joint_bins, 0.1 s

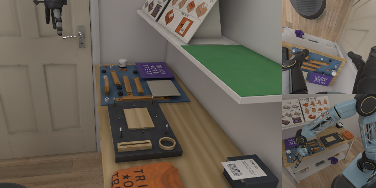R joints -20 21 25 110 -11 52 -40, 510 385 317, 0 0 -100, 0 100 0, 127, tips 0 -77 176, 30 125 157, 0 73 178, -30 125 157. Torso joints 573. Base. Camera 308 -1039 621, 41 79 -45, 90 -44 4

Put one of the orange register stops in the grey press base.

128 128 128 128 128 128 128 188 128 130 129 128 128 128 128 125 128 128 128 128 128 128 128 128
